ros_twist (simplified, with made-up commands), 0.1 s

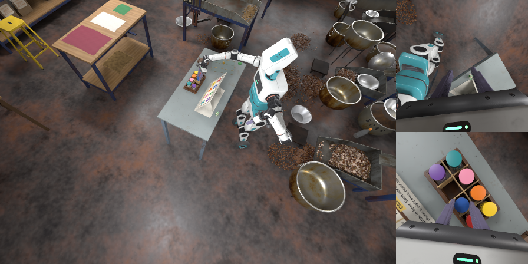R 653 -343 77, 22 7 -97, 29 -96 0, 45. L 261 376 356, 15 -26 -95, 87 50 0, 57. Base. Camera 820 1051 1615, -8 -42 -91, -100 4 7

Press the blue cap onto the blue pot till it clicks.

right_twist: {linear: {x: 0.009, y: 0.003, z: 0.010}, angular: {x: 0.00, y: 0.00, z: 0.00}}
right_gripper: {position: 0.057}
left_twist: {linear: {x: 0.000, y: 0.000, z: 0.000}, angular: {x: 0.00, y: 0.00, z: 0.00}}
left_gripper: {position: 0.057}
cmd_vel: {linear: {x: 0.000, y: 0.000}, angular: {z: 0.00}}
